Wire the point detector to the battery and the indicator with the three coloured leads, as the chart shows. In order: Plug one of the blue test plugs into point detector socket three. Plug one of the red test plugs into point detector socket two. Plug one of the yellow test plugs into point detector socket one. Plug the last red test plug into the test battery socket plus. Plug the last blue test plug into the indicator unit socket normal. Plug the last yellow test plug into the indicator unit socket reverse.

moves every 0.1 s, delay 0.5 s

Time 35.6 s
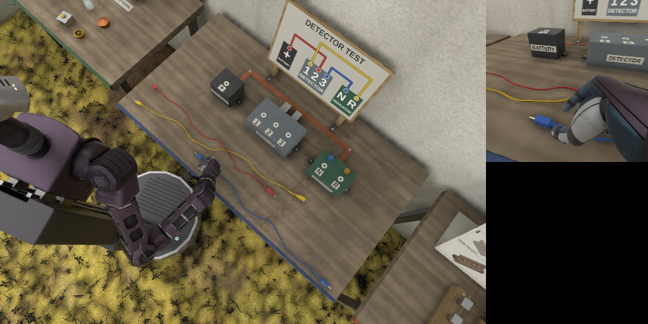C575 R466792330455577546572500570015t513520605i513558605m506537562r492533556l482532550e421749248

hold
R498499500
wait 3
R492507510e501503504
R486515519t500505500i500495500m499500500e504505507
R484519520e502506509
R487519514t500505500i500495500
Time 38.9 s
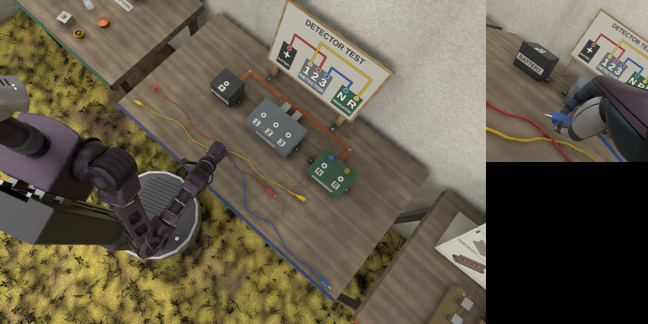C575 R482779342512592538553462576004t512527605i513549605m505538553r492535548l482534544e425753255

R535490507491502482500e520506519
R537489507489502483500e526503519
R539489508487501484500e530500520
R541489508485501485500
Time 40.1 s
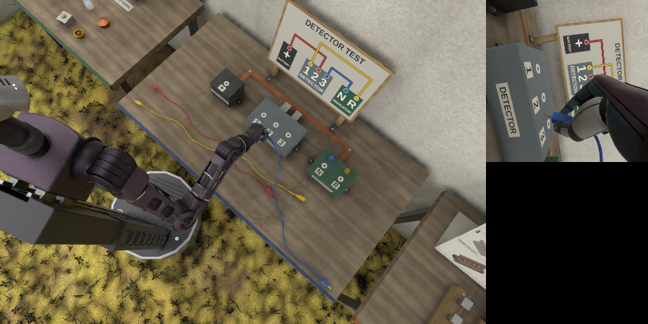C575 R529768350569572499527476593004t513527605i513549605m505538553r491536547l482535544e455754276

R509502505496499499500
hold
R498499499
hold
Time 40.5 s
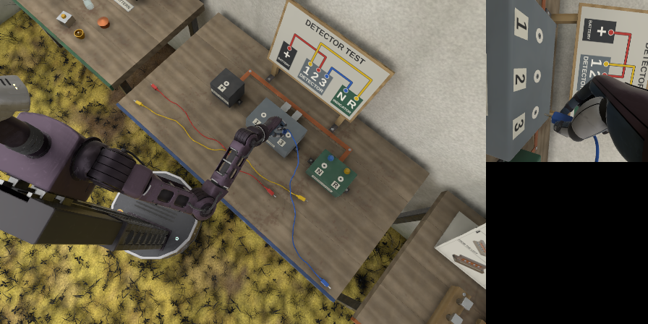C575 R546769355574565485522497597004t513527605i513549605m505538553r491536547l482535544e470746285

hold
R498504500499500498500
R498509500499500497500
R498512500499500497500
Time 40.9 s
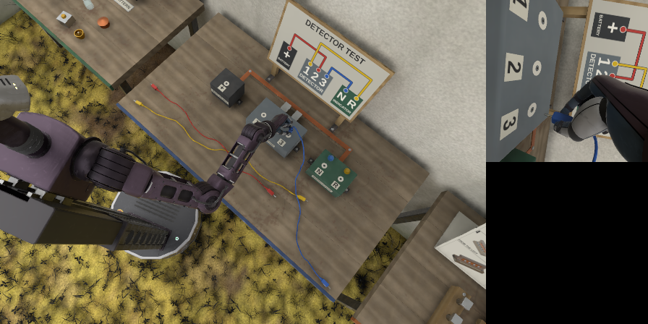C575 R548769356575564483521501598004t513527605i513549605m505538553r491536547l482535544e472744287

R498512500
R498511500
R498509500
hold
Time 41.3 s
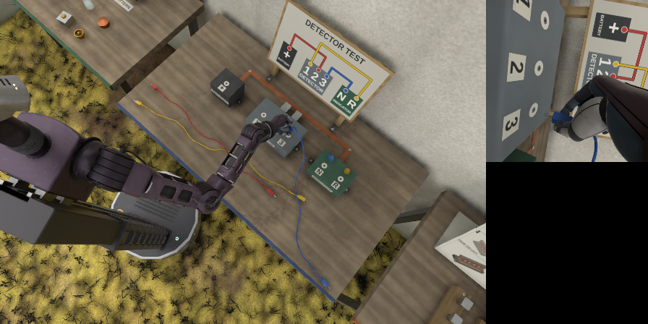C575 R548771356576563483521501598004t513527605i513549605m505538553r491536547l482535544e471745288

R498502499
hold
hold
R499503499t503509497
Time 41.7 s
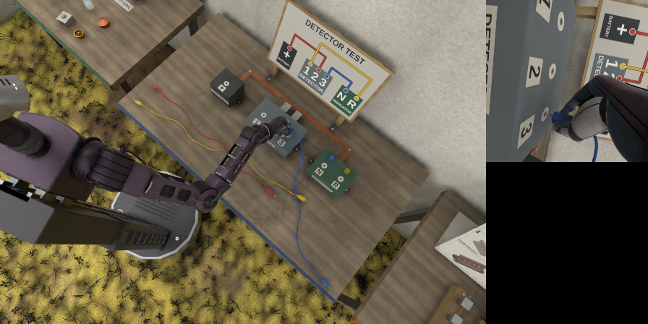C575 R548776356577561482521501598004t512527605i513549605m505538553r491536547l482535544e469747289

R499505499t504515495i503486495m500499501r500500501
R499506499t504523491i504478490
R499507498t505525489i505476488
R499508498i504475488m500500499r500501499l500500499
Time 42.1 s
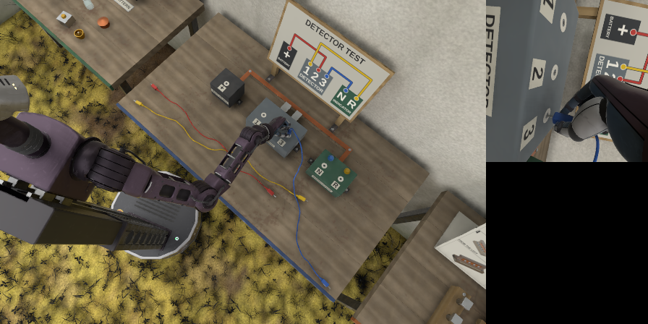C575 R548776356577561483521501598004t512528605i513549606m505538553r491536547l482535544e469747289

R499509498m500501499
R499508498
R499509498
hold
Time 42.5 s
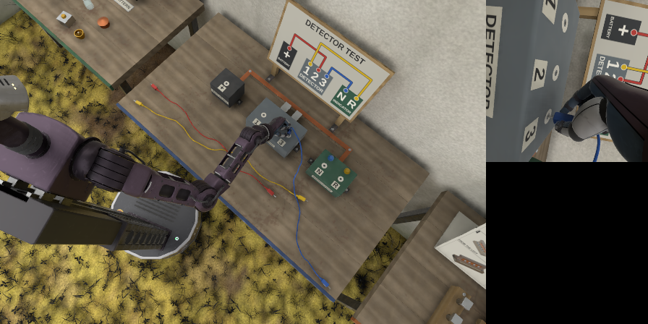C575 R548777357577561483521501598001t511529604i513549605m505537554r491535548l482535544e469747289

Rt509523490
hold
hold
R499503499t508520492i504478490
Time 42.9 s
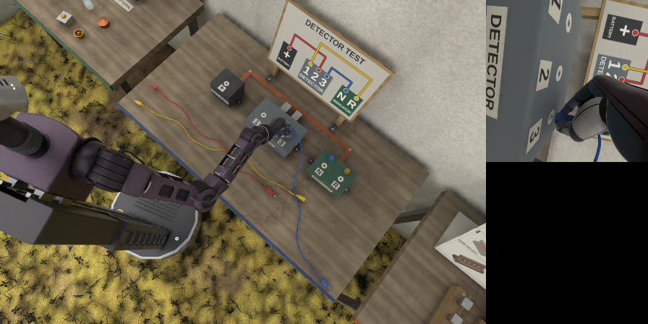C575 R548778356578561483521500598001t509530604i513550606m505538553r491536547l482535543e469748289

R500499500499500503500t504509498i502491497
R501495499501500508500t499500500i500501500
R501492499502500514500t499498500i499503500
R502489499503500517500t499496499i499505500
R502487499504500517500t501495500i499506500m500498503r500498502l500500502
R501488498504500517500t502496500i500504500m500499503r500499503l500499502
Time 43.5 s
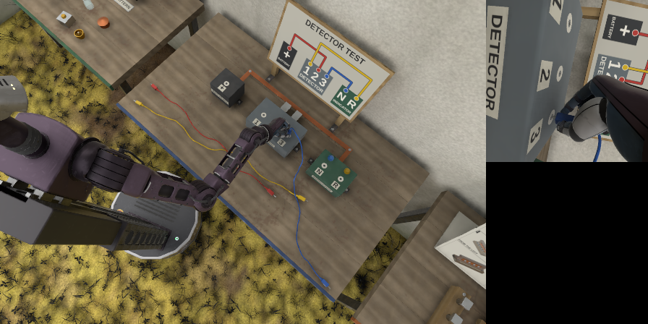C575 R548778356577561483521501598002t510529604i514550606m505538553r491536547l482535543e469747289

R501489498504500518500m500499506r500498506l501498505
R501490498504500518500t502499500m500500504l500500503
R501491498503500518500t501505501i500494500m500500506r500499505l501499505
R501493499503501517500
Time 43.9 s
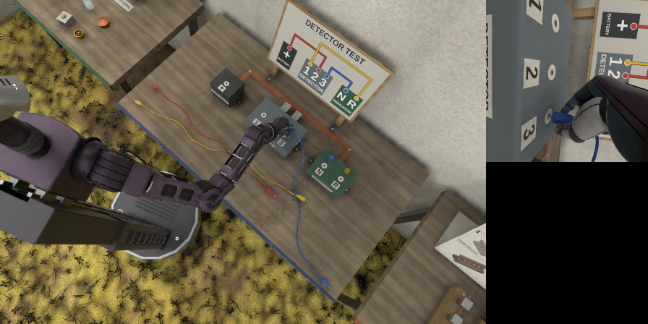C575 R549775356564575485521502598008t509525604i513554606m505538553r491536547l482535543e476741288

R501496499503501516500i500493499
R499499499503500511500t501506500i501493500
R499499499t501506499i501494500
Ri500497500
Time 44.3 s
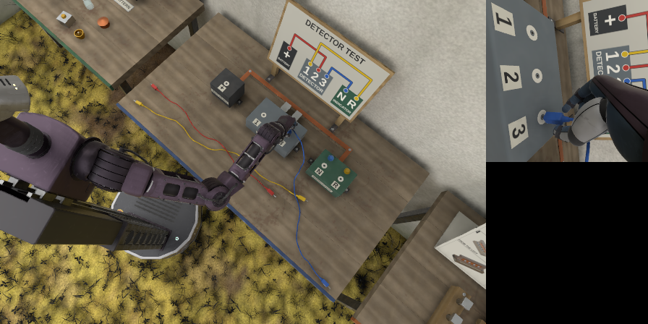C575 R549772356544589489521501598011t512522604i513557606m505536559r491534553l482533547e481734290

Rt501505498i501495498l500501499
Rt501509497i502491496m500500498r500500498l500500498
Rt501510497i502490496m500500497
Rt501512496i502489496r500500497l501500498
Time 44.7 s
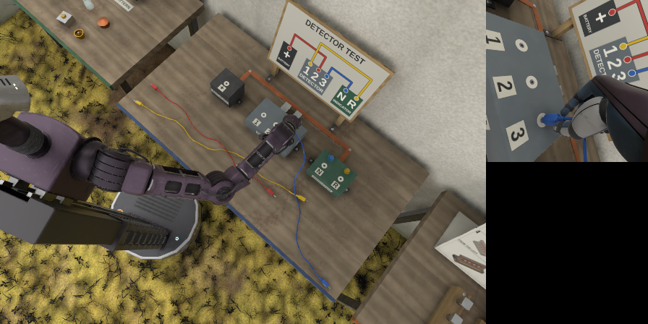C575 R549771356526596493521501598001t512529605i513549606m505536562r491534556l482532550e484731293

R497500499t500508498i501493498m500500497l501501498
Rt500506498i500494498r500500498
R498500498i500494498m500500497r500500498l500500498
Rt501507498i501493498l500500498
